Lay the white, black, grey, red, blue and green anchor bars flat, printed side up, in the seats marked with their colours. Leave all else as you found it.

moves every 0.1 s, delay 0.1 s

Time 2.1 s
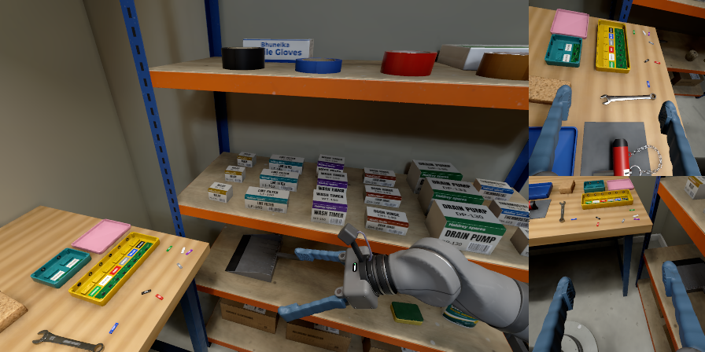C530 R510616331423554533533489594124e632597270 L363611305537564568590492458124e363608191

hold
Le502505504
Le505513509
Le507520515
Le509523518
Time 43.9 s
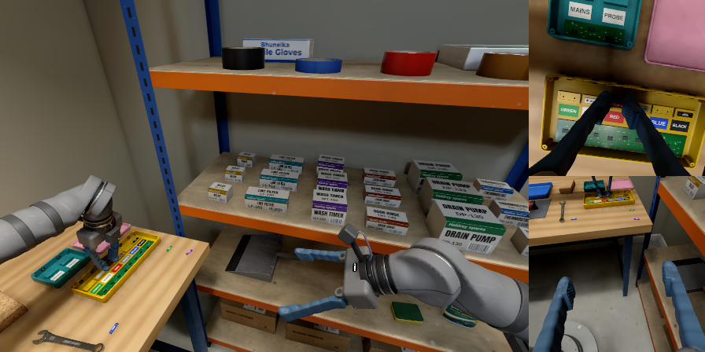C530 R510616331422554533533489594124e632597270 L381649371478597506528500596017e371578288

L499501501
hold
L498501501500500500505
hold
hold
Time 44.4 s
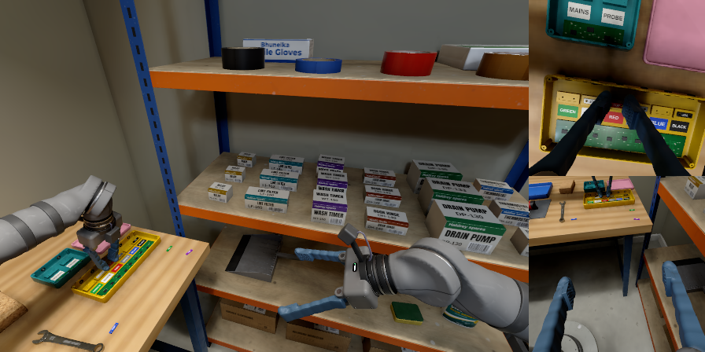C530 R510616331422554533533489594124e632597270 L381649371479598506528500596017e371578288

hold
hold
hold
L499493500
L500484498500500500510
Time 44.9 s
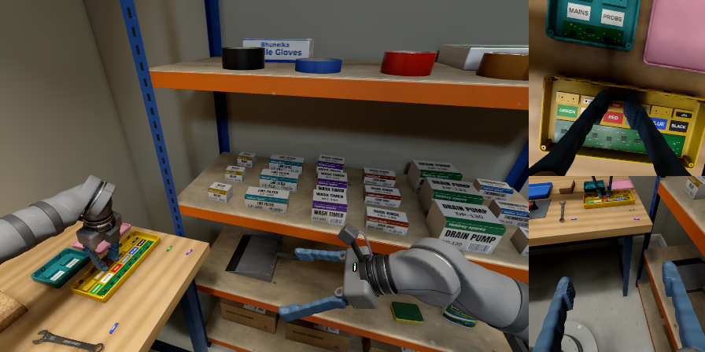C530 R510616331422554533533489594124e632597270 L380649371479598506528500596022e371578288

L506476490
L513475478501499501500
L522482463501498502500
L528490451
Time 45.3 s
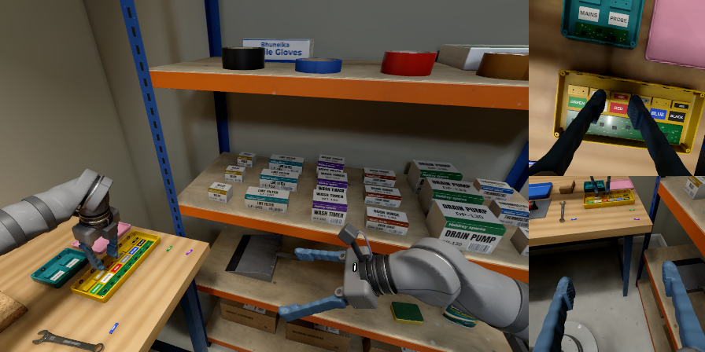C530 R510616331422554533533489594124e632597270 L383643367478597507528500596032e369575286

L533496442500498503500
L534499439500498503500
L535500438500497503500
L535502439
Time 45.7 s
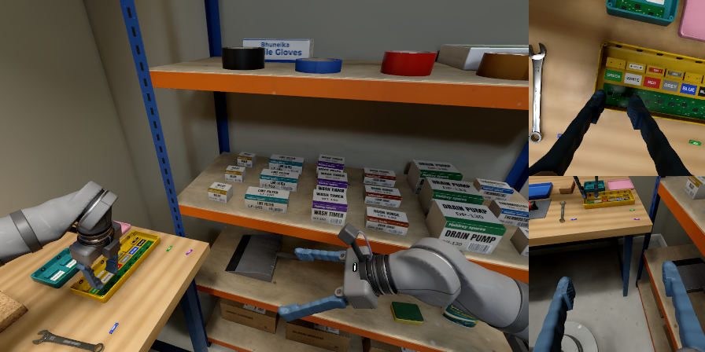C530 R510616331422554533533489594124e632597270 L394641347474596508525499597032e361574276

L533506442499497502500e492495490
L530511448499498502500e495496494
L522518461499498502500
L514523475
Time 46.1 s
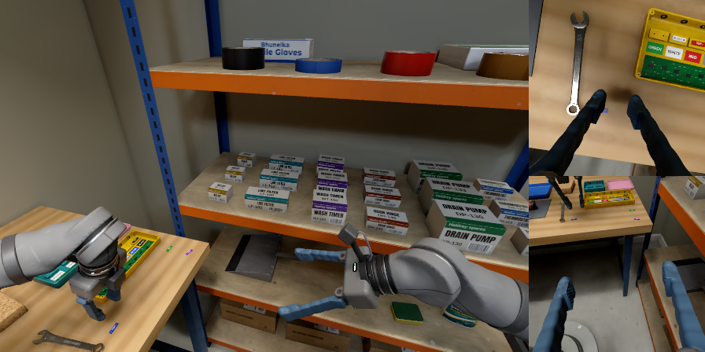C530 R510616331422554533533489594124e632597270 L404643330471595508523499597032e358573273

L507520487
hold
hold
hold
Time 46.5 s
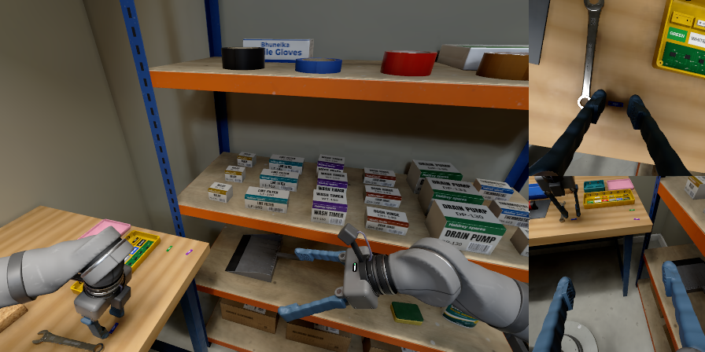C530 R510616331422554533533489594124e632597270 L406648327471595507522500597032e359575273

hold
hold
L500505500500499500494
L501509500
L501511500
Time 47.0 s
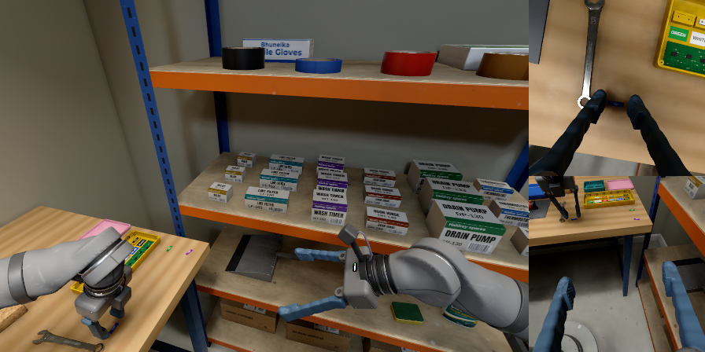C530 R510616331422554533533489594124e632597270 L406649327471595506522500598031e359575273

L501510501
L500508501
L500506500
L500505500500500500490
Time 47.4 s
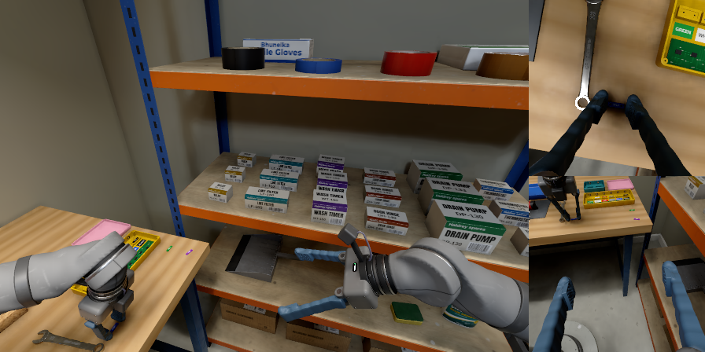C530 R510616331422554533533489594124e632597270 L406651327471595506521500598026e359577274

hold
L500505501500500500497
hold
hold
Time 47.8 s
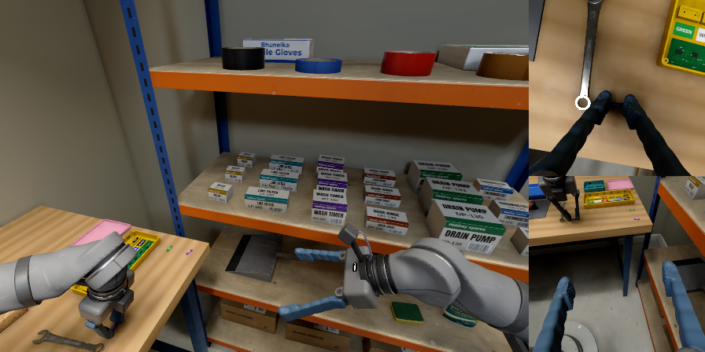C530 R510616331422554533533489594124e632597270 L406652327471595506521500598017e359577274

hold
L500499500
L499491501
L498480505
L495470512500501499500
L491470527
